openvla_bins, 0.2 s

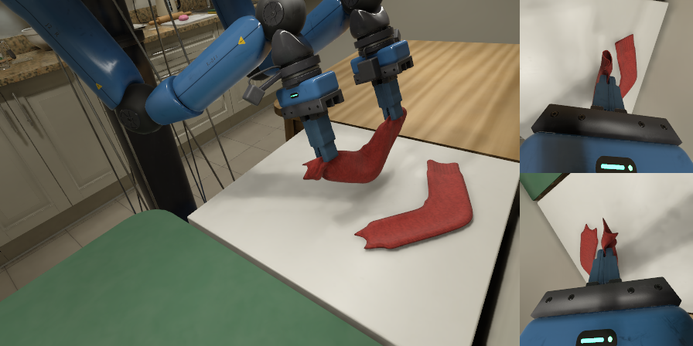R 111 -34 507, 36 90 26, -54 -3 84, 3. L 261 -119 597, 36 89 26, 54 3 -84, 3. Base. Camera 1199, -12 -81 -57

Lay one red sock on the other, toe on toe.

157 139 105 129 124 128 0 154 138 106 130 124 127 2 128 128 128
